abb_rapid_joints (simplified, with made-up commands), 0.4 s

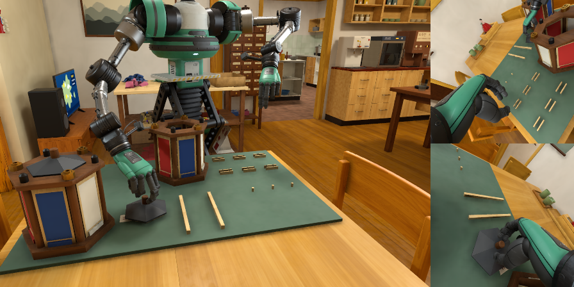R joints 13 44 -8 62 74 -48 -49, 481 -468 62, 0 1 -100, 94 35 0, 34, tips 15 22 124, 24 71 125, 6 71 125, -10 40 66, -21 39 59. L joints 98 47 -117 115 63 -35 34, 433 55 248, 0 0 -100, -66 75 0, 20, tips 15 -29 125, 24 -64 126, 6 -64 125, -10 -40 66, -22 -39 60. Torso joints 372. Base. Camera 1155 -735 468, -74 57 -34, 61 79 0
T_ROB_R: MoveAbsJ [13.2,43.8,-7.6,61.7,73.9,-48.2,-48.6], v10, fine, tool0;
T_ROB_R: g_MoveTo 34.0;
T_ROB_R: Set_thumb [14.8,22.3,124.4];
T_ROB_R: Set_index [24.0,71.3,125.3];
T_ROB_R: Set_middle [6.4,71.3,125.4];
T_ROB_R: Set_ring [-10.0,40.1,66.0];
T_ROB_R: Set_little [-21.4,38.7,59.4];
T_ROB_L: MoveAbsJ [97.7,46.6,-116.7,115.2,62.6,-34.9,34.4], v10, fine, tool0;
T_ROB_L: g_MoveTo 20.5;
T_ROB_L: Set_thumb [14.7,-28.9,124.5];
T_ROB_L: Set_index [23.8,-64.4,125.5];
T_ROB_L: Set_middle [6.4,-64.4,125.5];
T_ROB_L: Set_ring [-9.7,-40.2,66.4];
T_ROB_L: Set_little [-21.5,-39.0,59.8];
Set_torso [371.9];
Set_base [0.0,0.0,0.0];

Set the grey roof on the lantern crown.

T_ROB_R: MoveAbsJ [13.2,43.5,-7.6,61.2,74.0,-48.0,-49.1], v10, fine, tool0;
T_ROB_R: g_MoveTo 24.0;
T_ROB_R: Set_thumb [15.8,33.3,125.4];
T_ROB_R: Set_index [22.0,66.3,126.4];
T_ROB_R: Set_middle [3.4,65.3,126.4];
T_ROB_R: Set_ring [-10.0,40.8,65.7];
T_ROB_R: Set_little [-21.2,38.6,59.4];
T_ROB_L: MoveAbsJ [97.7,46.5,-116.7,115.2,62.7,-34.8,34.4], v10, fine, tool0;
T_ROB_L: Set_thumb [15.5,-29.1,124.8];
T_ROB_L: Set_middle [5.7,-64.9,124.7];
T_ROB_L: Set_ring [-9.8,-40.8,66.1];
T_ROB_L: Set_little [-21.3,-39.0,59.9];
Set_base [-0.1,0.0,0.0];
